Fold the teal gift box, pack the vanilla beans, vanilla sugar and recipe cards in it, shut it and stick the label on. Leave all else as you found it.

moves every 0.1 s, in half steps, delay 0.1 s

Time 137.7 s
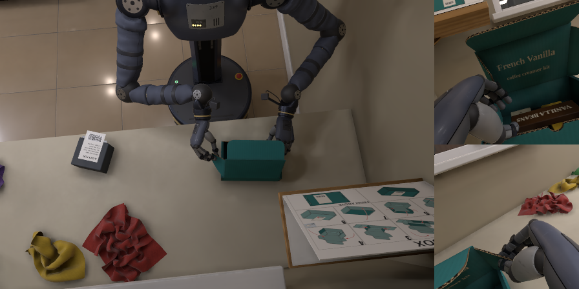C576 R504778310556556439430493429000t514539624i520551625m503553625r487553621l473549610e422783375 L556796321463578449488550585032t515476624i521427625m504430625r488429621l473427609e617772432

Le461546522
Li500501500e454550523
Rm501491496 Lt500502500m500499500e451550521
Lt500502500i500502500e446552518
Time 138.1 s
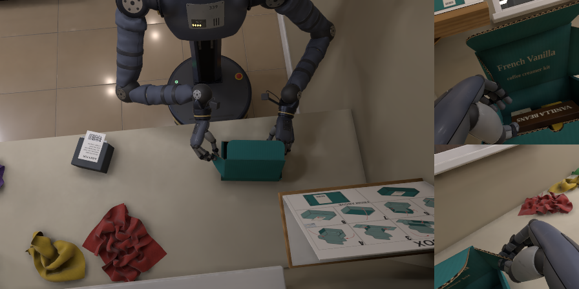C576 R504778310556556439430493429000t514539624i520551625m503553625r487553621l473549610e422783375 L556796321463578449488550586031t515476624i521428625m504430625r488429621l473427609e608782437

R501502499 Le440550518
Lt500503500e434548516
Le428548513
Lm500498501e435538509
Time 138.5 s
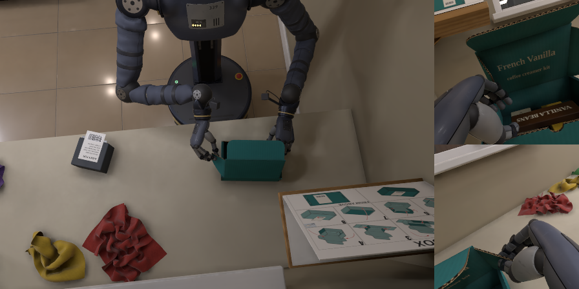C576 R504778310556556439430493429000t514539624i520551625m503553625r487553621l473549610e422783375 L556796321463578449487550586031t515476624i521430625m504430625r488429621l473427609e594793440

Lt500503501
hold
Lm501499500
Rt502521492m502491495
L500500500t500500501i500502500m500502500r500501500l500502500
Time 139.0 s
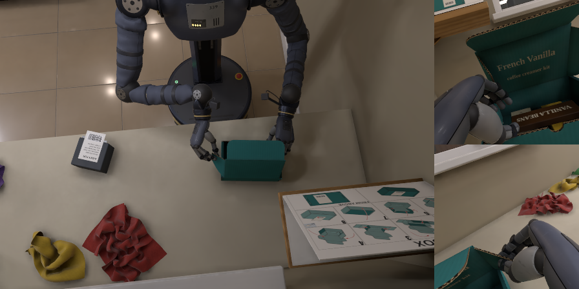C576 R504778310556556439430493429000t514539624i520551625m503553625r487553621l473549610e422783375 L556796321463578449488550586032t515476625i521430625m504429626r488429621l473427609e590795440

L514484502501502499500t500494499i500503500r500502500l500503500
L533460506504504498500t501485496i499507498m500505498
R501502499 L558454507506508497500t500499500i500501500m500501500
L578466509510514495500
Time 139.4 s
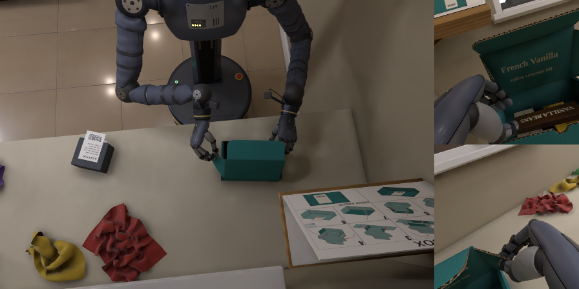C576 R504778310556556439430493429000t514538624i520551625m505553625r487553621l473549610e422783375 L560791322463579451490549587018t516468623i521435624m504433624r488431621l473429609e599789440

L588478499518522492500t499507502i500497501e613400486
L590480485522526491500e598394465
Ri500490496m500490494 L579476461526530489500e556424427
L561466439529536486500e506468384
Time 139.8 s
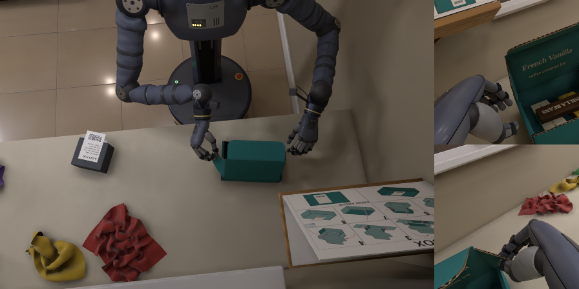C576 R504778310556556439430493429000t514538624i520551625m505553625r487553621l473549610e422783375 L579787321462587469507536593027t515474625i521433625m504432625r488431621l473429609e619770432

L533458425531540487500e466490347
L509460416531538487500e441482330
L486466414529536486500e430462333
L457474428526534486500e434446359
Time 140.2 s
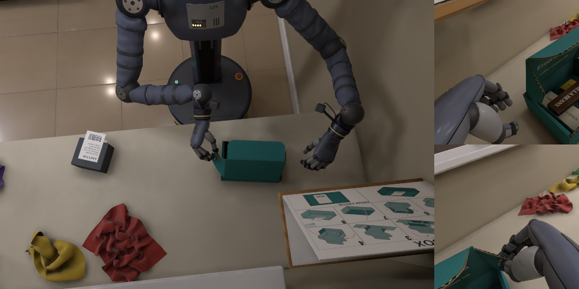C576 R504778310556557439430493429000t514538624i520550625m504553625r487553621l473549610e422783375 L585779306465594499536514592027t515474625i521432625m504432625r488431621l473429609e608765397

L438482449521528489500e443450396
L438490473514518491500
L449496491507508495500
L473498500
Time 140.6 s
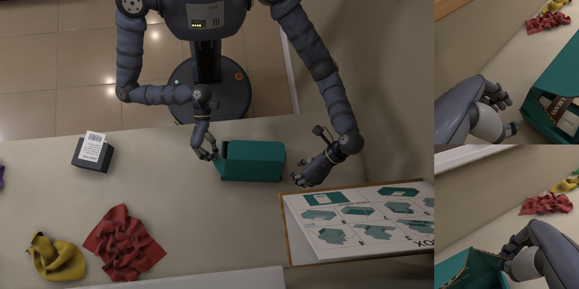C576 R504778310556556439430493429000t514538624i520550625m504553625r487553621l473549610e422783375 L573776298474595519552498585027t515474625i521432625m504432625r488431621l473429609e599758382

L493500502499500499500
hold
L501502499500500500500
hold
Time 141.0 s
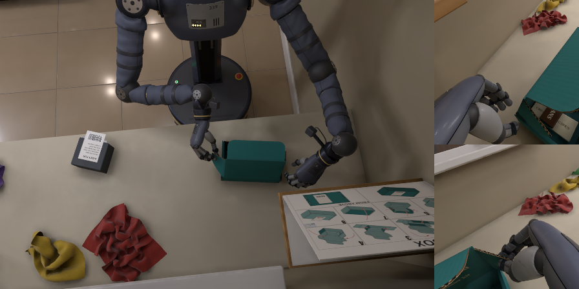C576 R504778310556556439430493429000t514538624i520550625m504553625r487553621l473549610e422783375 L571776298475595518553498585027t515474625i521432625m504432625r488431621l473429609e599758382

Ri500491496r501499500
R501502501t501514495i500494498m501494497r500499500 L496500502
R503506506500502503500t500503499i500499499m500498499r500499500 L485502505500502500500
R503506508500504503500t500499500i500501500m500501500r500501500l500501500 L473506508500504500500
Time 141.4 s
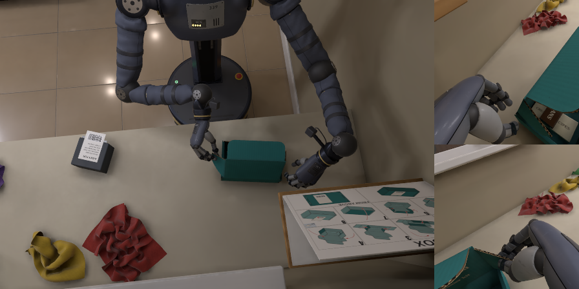C576 R504778311556557439430492429000t514538624i520551625m504553625r487553622l473549610e422783375 L571776298474595519553498585027t515474625i521432625m504432625r488431621l473429609e599759382

R505504507500502503500t500497500i499502500m500502500r500502500l500503500 L472506510500504500500
R506502505t500497500i499503500m500503500r500504500l500504500 L476504508
R509500505t500495500i499507500m500505500r500508500l500506500 L483502506503500500500
R512500508t501490500i500515500m500510499r499513499l500518500 L489500503504500501500
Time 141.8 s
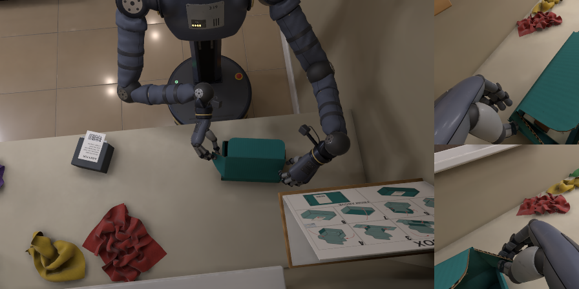C576 R504779312554558439429491430005t514535624i519553625m504557625r487556622l473552609e424784376 L565777300475595519555497584027t514474625i521432625m504432625r488431621l473429609e598761382

R515500511t501492500i501513500m500511499r500512499l499517500 L493500499506500500500
R519502512m501511499r501510499l500512500 L491500498506500500500t503499500
R520502513i501502500m501507500r502506500l500505499 L491500498506500500500t504499499
R523500513 L493500499504500501500
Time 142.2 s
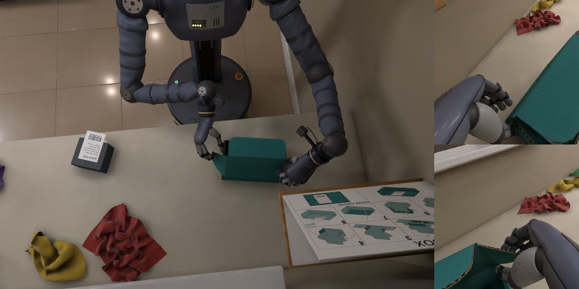C576 R508779314554558439429491430028t515527624i520567625m504571624r487571621l472569610e427785376 L564777300475594523555494584029t512476625i521432625m504432625r488431621l473429609e596759381

R526500510i501499500m500499500l500501500e524500495 L493498499503500500500t505497499
R527502509m500496500r500499500e522498493 Lt504497500
R527500506m500495501r500497500 L493498499
R524500503r500496500 Lt505496500
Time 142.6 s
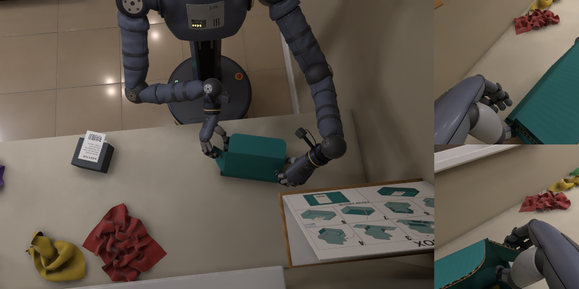C576 R513780316554558438429491430029t515526624i521569626m504571625r488573621l472571609e432785375 L563777300475594525555492583029t513476624i521432625m504432625r488431621l473429609e596759380

R517500502i500498500m499496500r499496501 L493500502t505496500
R510502501l500499500
Ri499500500m500499500
Ri500501500m500501500r500497500
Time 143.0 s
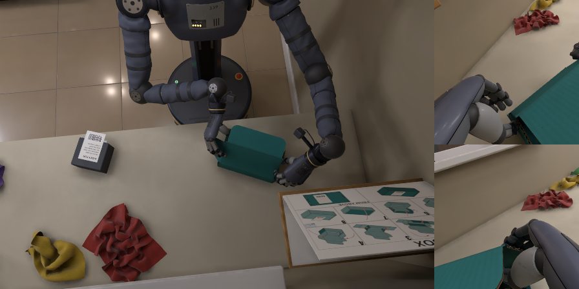C576 R516780317554558439429491430026t515526624i521567625m504566625r487570622l472571609e434785375 L562777300475594525555493583026t517473624i521432625m504432625r488431621l473429609e596759380

Rl501498499
R501500501r500497499 Lt501499500
R501500501499496501500t500505500i500495500m500495500r500498499l500499500 L501500501499498504500m500501500r500501500l500501500
R501500501495486506500l500501500 L506500503498496517500
R500498500491480510500i500494500m500495500r500499500 L512502505497494527500t501499499
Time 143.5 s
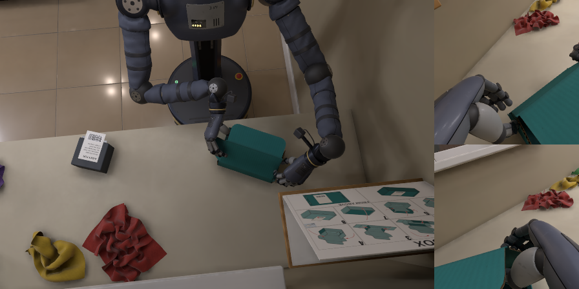C576 R516780317555558439431490428022t515528624i521565626m504565625r487568622l473569609e432785375 L562777300472593524554495584026t516473625i521432625m504432625r488432621l473430609e596761381

R499498499491480510500t500504500i500494500m500495500 L512502505497494527500
R499498499492482509500t500504500i500494500m500495500 L510502504495494523500t500501500
R499498499493484507500t500504500i500494500m500495500e470484491 L507502504497496521500t498501501
R499498499493484507500t500504500i500494500m500494500r500501500 L507502504498496520500t498501501
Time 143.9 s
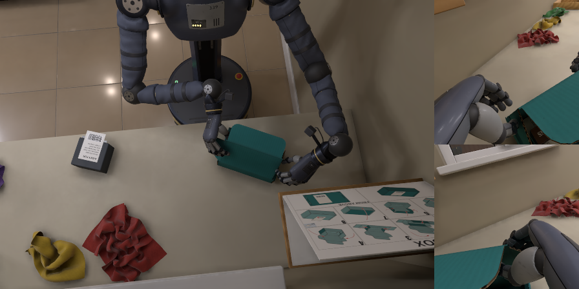C576 R516780317559558444443480420010t515533624i521558626m504559626r487567622l473570609e426782373 L564777301454587520551507586025t517473624i521432625m504433625r488432621l473430609e597765385

R500498500493484507500t500504500i500494500m500500499 L507502504498496520500
R500498500493484507500t500504500i500495499m500501499 L507504504497496521500
R500498500492484509500t500504500 L509502502497496521500
R500498500493486507500t500504500 L507504504497494521500
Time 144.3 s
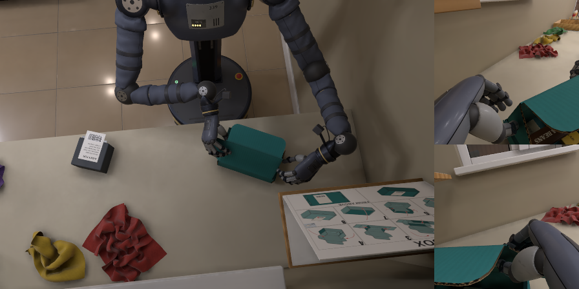C576 R516779317562559448454473415003t515537625i521552626m504558625r487568622l473570609e420779372 L565777301441579516546516587025t515473625i521432625m504433625r488432621l473430609e597768388

Rt501508497i499494498m500497499r500499500 L507502504498494523500
R500500500t502520491i499487495m501494498r501497499l500499500 L507504504500496521500
Rt504531483i498480491m501491496r501495499 L509504502498496520500
Ri498479490 L507504504495496523500
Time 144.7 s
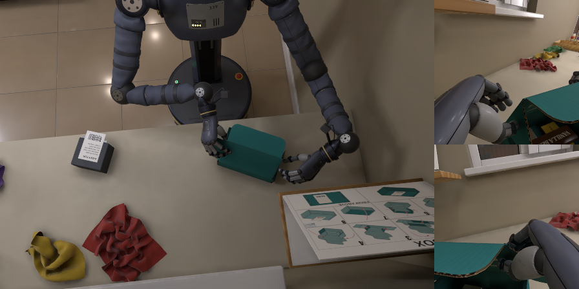C576 R516779317563559449459470414000t515540624i522552626m504556624r488566621l473570609e419779372 L566778302429569513540524588025t515473625i521432625m504433625r488432621l473430609e596772391

Ri497478490m500492497l500499500 L509504505496494529500
Rt504528485i498478489r500498500 L505506507497494530500
Rr500498500l500499500 L491504510
R500500500500498500500i498478489r500498500l500499500 L474502514
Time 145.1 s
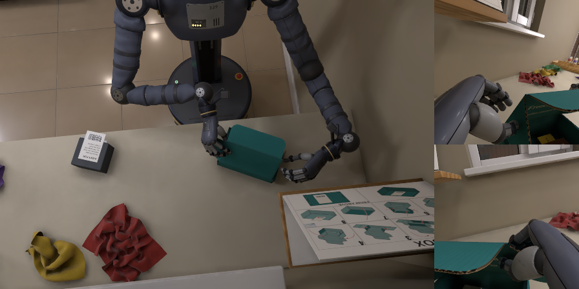C576 R516779316563559449459470414000t515541623i521552626m504555625r488563621l473569609e419779372 L567778303416554508531534589025t515473625i521432625m504433625r488432621l473430609e593777394

L464500516500500500500
R499500501m501493496r500498500l500499500 L460500515t501501500
L461500513
L465500511t501494500i500505500r500505500l500505500
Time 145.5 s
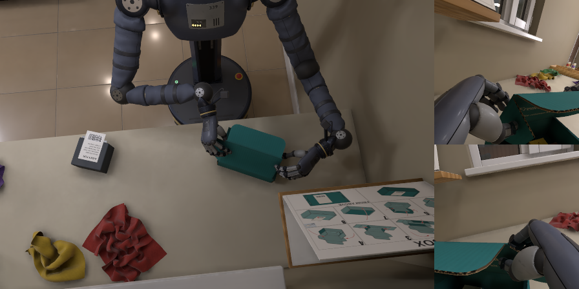C576 R516779317563559450459470414000t515541623i521552626m504555624r488560621l473568609e418779372 L559778305416554508531534589026t514473625i521432625m504433625r488432621l473430609e591781397

Rt505529485r500498500l500499500 L476498505t501499500
L487498499i500505500r500505500l500505500
L493498496i500505500r500498500l500505500
Rr500497499l500499500 L496498496i500505500
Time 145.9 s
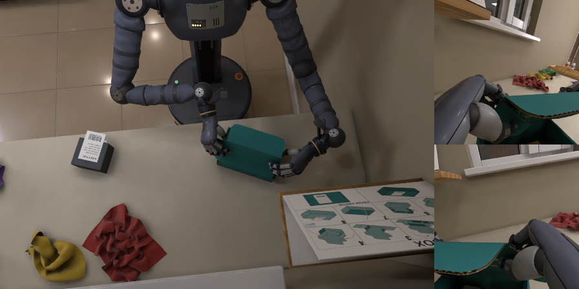C576 R516779317563559450459470414000t515541623i521552626m504555624r488559621l473567609e418779372 L555778306416554508531534589023t513473625i521437625m504433625r488437622l473436609e590782397

L497498494i500505500l500505500
L497498494t502496499i500502499m500501499r500501500l500502500
L498498496t503482495i500507497m500505498
R500500497500498500500 L498498496500498500500t504469489i499512495m500508497r500504499
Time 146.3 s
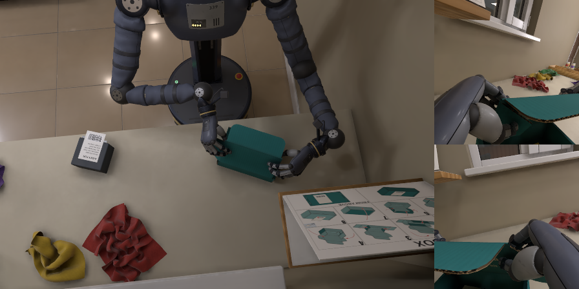C576 R516779317563559450459470414000t515541623i521552626m504555624r488558621l473566609e418779372 L555778305416554508531534589021t514473624i521442625m504434625r488434622l473440609e590781396

R495500487503492500500 L497498497503492500500t504466485i499516493m500509497r500505499
R488498478504484498500 L496496502504484498500t502481493i499513495m500504499
R482500467507478498500e450464487 L493496505507476498500t501487495i500517493m500503499l500502500
R480498460508474500500e445454483 L490496505510472498500t502484493i500518492m501503499r500502500
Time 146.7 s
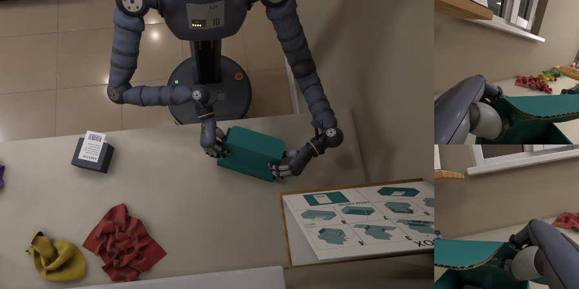C576 R515779314568559456467472410000t515541623i521552626m505555624r488557620l473566609e412774371 L554777305416554503523532592003t515459621i520443624m504441623r488439621l473440609e590784401

R480498457508470500500e447448484 L487496505510472498500t502480491i499519492m501504499r500502500
R483498457510470498500 L487496505508470500500t502479490
R485498457511470499500 L487496505508470500500t502477489i499521491m500505498r500503499l499502500
R487496461510472501500 L489498506508474500500t504480492i503520492
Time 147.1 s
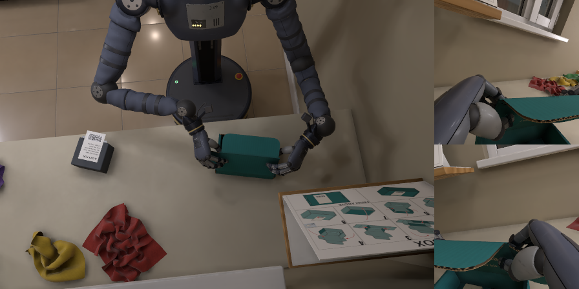C576 R512779306575561476486479403000t515541623i521552626m505555624r488557620l473566609e403763367 L552776305418555488502525597002t513460622i516444624m505442623r488440621l473442609e590788408

R491498468507478501500 L492498506506480500500t505477490i502521491m500506498l500502500
R495498479504486498500 L493498505504486501500t502476489
R498498490501492499500 L496498502t501473487m500505499l500502500e503500506
L497498500500498500500t502474488i497521490
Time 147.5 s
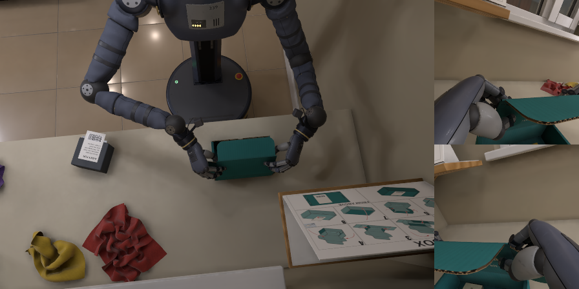C576 R511778300578561490500483401000t515541623i521552626m505555624r488558621l473566609e400756364 L550776306420556479489521597002t515461622i521445625m504443623r487442620l473444609e590790411

Lt501482493i499517493m500504499r501500500
R500498500 Lt501483494m500503499
Rt504520491i498485493m500496498r500499500l500499500 Lt501479491i497519492m500504498r500501500
Rt501505499i500497499m500499500l500499500 Lt501475489i496519491m500505498
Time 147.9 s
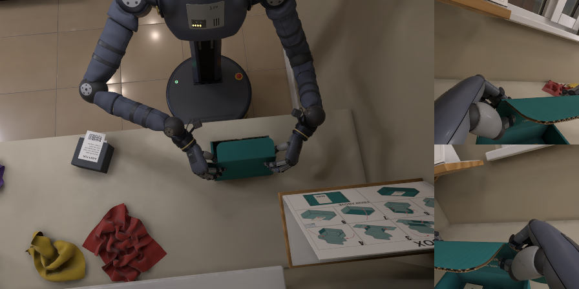C576 R510778300578562490501483401000t515541623i521552626m505555624r488558620l473566609e400756364 L550776305420556479488521597002t515462623i524446625m504444623r488442620l472446609e590790412

Rt500499500i501501500m500501500r500501500l500501500 Lt502473487i496520490m500506497
Rt501498500i503502500m500503500r500503500l500504500 Lr500502500
Rt501497500i501504500m500504500r500504500l500505500 Lt502480492i500518492m501505498r500501500l500502500
Rt501495500i500507500m500506500r500506500l500506500 Lt501482493i499517493
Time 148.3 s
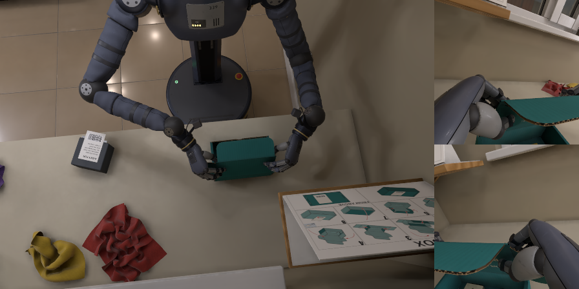C576 R510778300578562490501483401003t514538624i521554626m504557624r488560621l473568609e400756364 L550776306420556479489521597002t514461623i521446625m504444623r488443621l472446609e590790412

Rt501490500i500512500m500508501r500508500l500507500 Lr500502500
Rt500492500i500509500m500505501r500505501l500504500 Lt501481493m500504498
Rr500501501l500499500
Rm500501500l500495500
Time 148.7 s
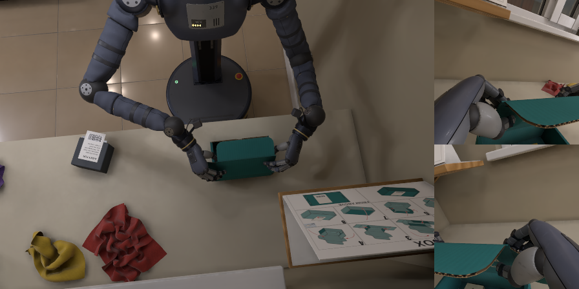C576 R511778300578562490501483401021t515529624i521565626m504565625r488567621l473575609e400756364 L550776306420556479489521597002t514462624i521446626m504444623r487443621l472448609e590790412

R497500500501502501500l500494500 L500500500
R493500502503504500500 Lt501480492r501503499
R486496501503506500500
R470496500501512499500
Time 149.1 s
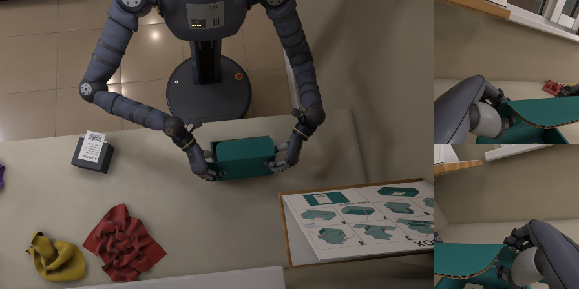C576 R510778300578562489499484401022t515528624i521566626m504565625r488566622l473569609e399756365 L550776306420556479489521597002t514462624i521446626m504444623r488444621l472448609e590790412

R458494502501518499500i500498499r500499500l500498500
R451496509501522496500t501505499i500496499m500499500e472512528
R450496514501526496500t500503501i500494500m500496501r500495500l500496500
R455496516501524496500i500496500r500495500l500496500
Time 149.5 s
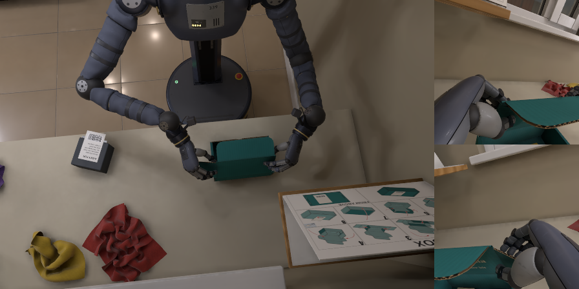C576 R500777301577560479485485402018t515530624i521563625m504565625r488565622l473567609e394759370 L550776306420556479489521597002t514462624i521446626m504444623r488444621l472448609e590790412

R467498516500518497500t500502501i500496500m500495500r500495500l500496500
R481500509499512499500t500505500i500495500m500494500r500495500l500496500
R492500503t500506499m500494499r500495500l500496500
R499500499500502500500t500506500i500495500m500495500r500495500l500496500
